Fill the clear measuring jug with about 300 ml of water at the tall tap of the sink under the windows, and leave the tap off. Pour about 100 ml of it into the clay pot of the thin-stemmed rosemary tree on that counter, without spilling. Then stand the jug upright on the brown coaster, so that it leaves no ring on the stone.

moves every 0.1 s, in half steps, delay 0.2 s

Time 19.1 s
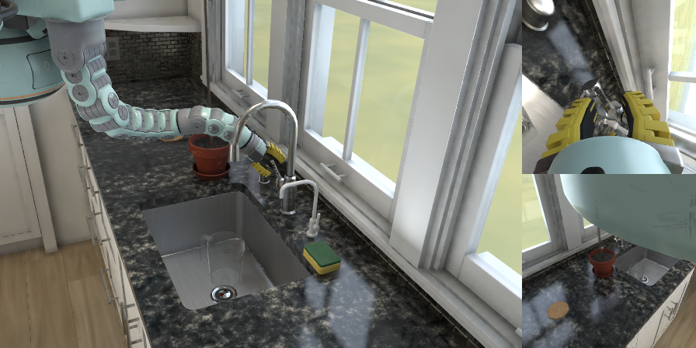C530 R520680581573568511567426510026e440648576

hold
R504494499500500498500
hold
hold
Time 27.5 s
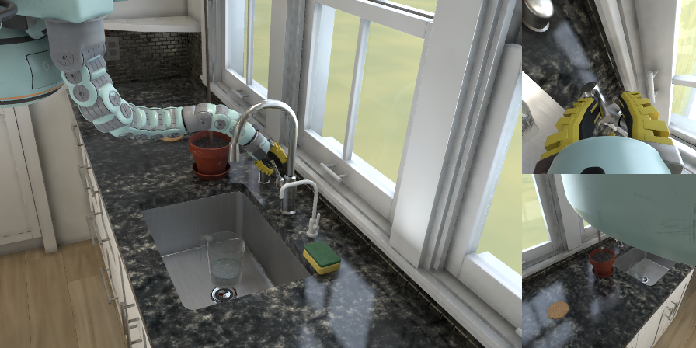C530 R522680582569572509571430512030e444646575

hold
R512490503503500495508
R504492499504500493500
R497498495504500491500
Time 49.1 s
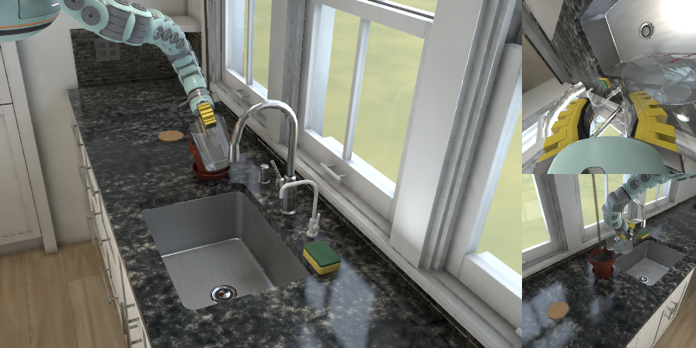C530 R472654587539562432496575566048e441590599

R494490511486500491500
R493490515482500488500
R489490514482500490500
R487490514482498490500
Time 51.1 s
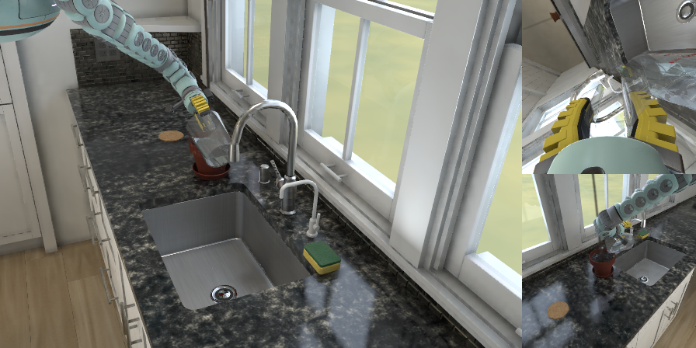C530 R467649593546533418510590542048e423605612

hold
R500500500
R500508498503500503500e515480507
R504510493511500506500e541460501
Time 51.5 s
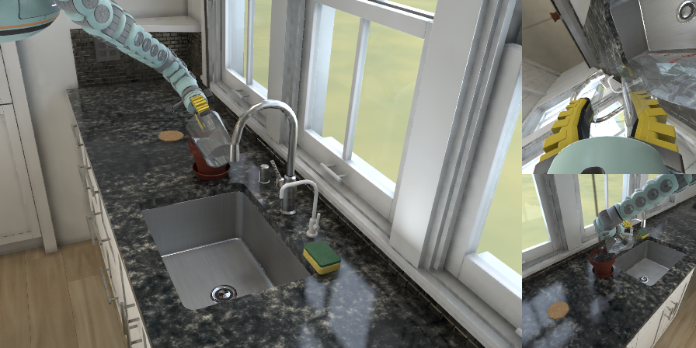C530 R467649593546533418510590542048e423605612

R513510488518500510500e558444488
R516510481524500513500e562444470
R518512481528500514500e558444469
R517512479528502514500e551446474
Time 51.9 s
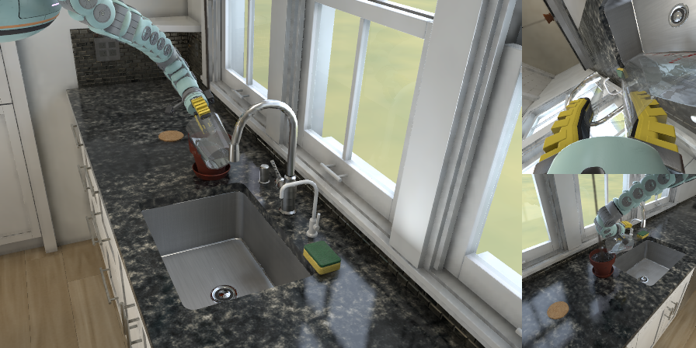C530 R469651592545542421505587549048e433596610

R514510483524502513500e540454484
R507508487518502510500
R502504492
hold
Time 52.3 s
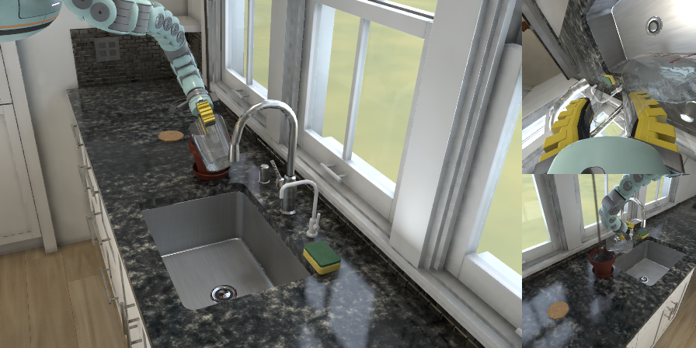C530 R472653587540559430497577563048e441587606

hold
hold
hold
R502498500502500500500
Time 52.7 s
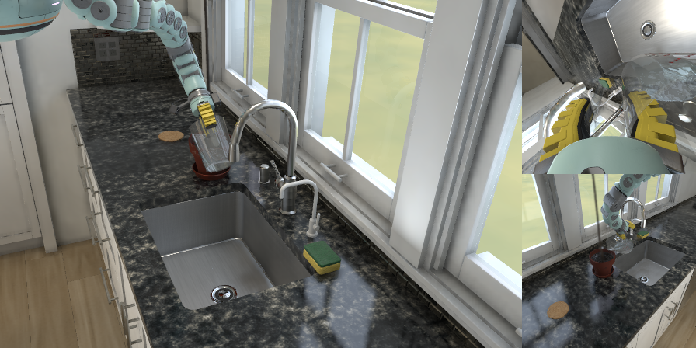C530 R472654587539561431497576565048e441586606

hold
hold
hold
R500500502
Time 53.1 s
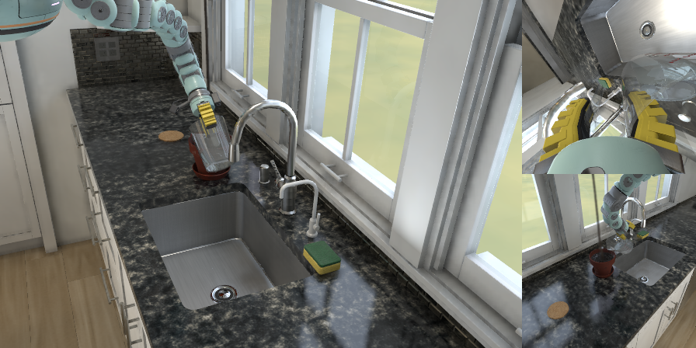C530 R472654587539562432496575566048e442586606

hold
Re500510482
Re501514476
R500498500e500516473
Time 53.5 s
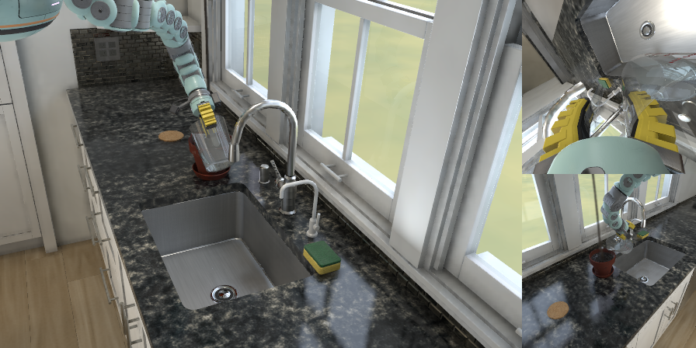C530 R472654587539562432496575566048e441587604

R502498502e498516481
R500498502e494514480
Re494516482
Re492518482
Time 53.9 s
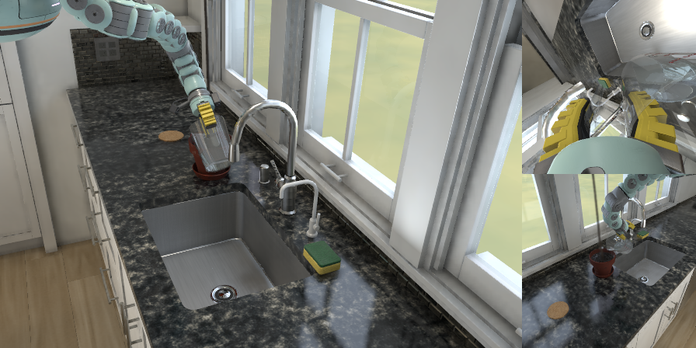C530 R472654587539561431496576565048e441590600

Re490518481
Re489516485
Re486516487
R502496500e486516489
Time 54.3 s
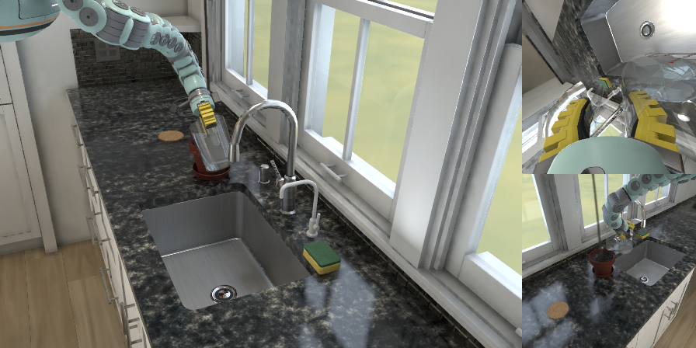C530 R472654587539562431496575566048e439593596

R502496502502500500500e486516491
Re485514493
Re485514495
R502500500500500498500e484516499
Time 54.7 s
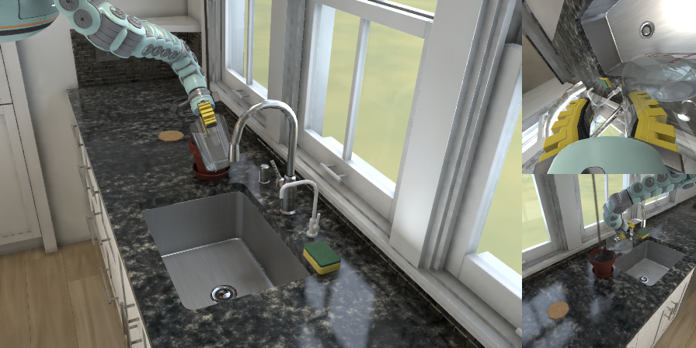C530 R472654587538562432496575566048e436597594

R500498500e480516500
R500498500e479516502
Re477516503
R502498500e476516505
